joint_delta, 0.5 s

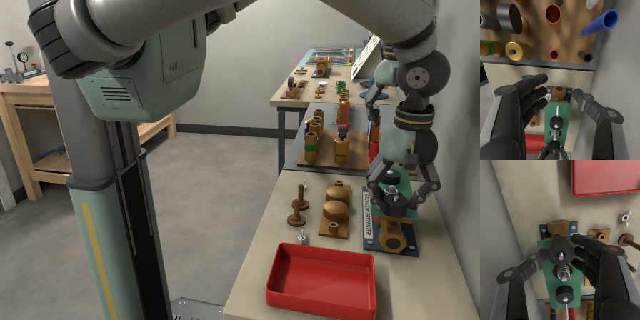R joints 111 13 -125 84 -62 25 -19, 583 -90 106, -4 1 -100, -100 1 4, 40, tips 0 -28 144, 23 26 146, 0 30 147, -23 26 146. L joints 120 28 -128 92 -66 26 -29, 580 209 166, -1 0 -100, 100 0 -1, 40, tips 0 29 145, 23 -28 146, 0 -28 146, -23 -28 146. Torso joints 763. Base. Camera 483 -725 468, -28 86 -42, 96 28 -5

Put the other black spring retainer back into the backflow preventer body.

R509503504505493506500484t500507498i500497500m500490498r500497500 L500500500501500500500499t500500500i500500500m500500500r500500500 B500500500
